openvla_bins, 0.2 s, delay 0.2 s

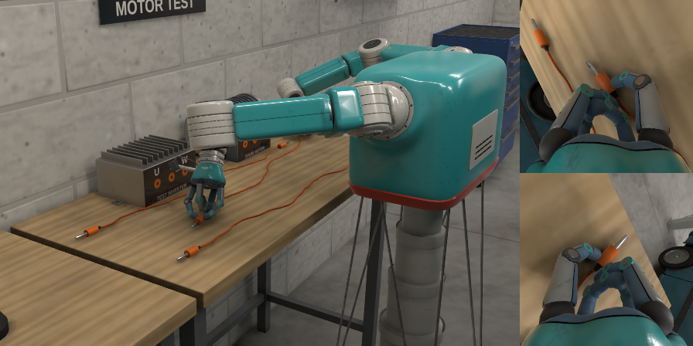R 161 -134 2126, 32 56 76, 92 3 -40, 12, tips 0 -19 120, -12 0 96, 0 6 116, 17 0 76. L -132 103 1456, -12 96 -26, -92 -1 39, 11, tips 0 18 119, -12 0 97, 0 -7 117, 17 0 76. Base. Camera 600, 1 -94 -34

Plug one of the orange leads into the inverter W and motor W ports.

123 122 110 127 111 124 0 128 128 128 128 128 128 128 128 128 128 128 128 129 116 130 130 150 136 0 128 128 128 128 128 128 128 128 128 128 128 128 128 128 128
